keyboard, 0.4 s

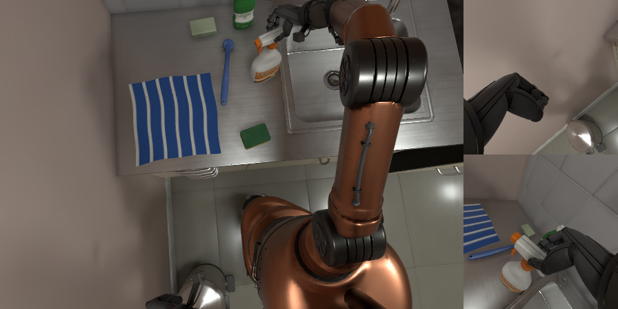R 120 739 446, -29 94 -20, -56 0 83, 17, tips 14 23 104, 16 54 105, 4 53 105, -11 52 103. L -150 714 -236, 0 100 0, 100 0 9, 0, tips 21 -40 69, 14 -43 105, 5 -37 67, -8 -33 57. Camera 998, 0 99 14, 100 0 0

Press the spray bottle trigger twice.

R> r10 q1 x15 L> d4 f1 w7 i1 q1 l2 thumb 0 1 -2 index -1 -1 1 middle 0 0 -3 ring 0 0 -1
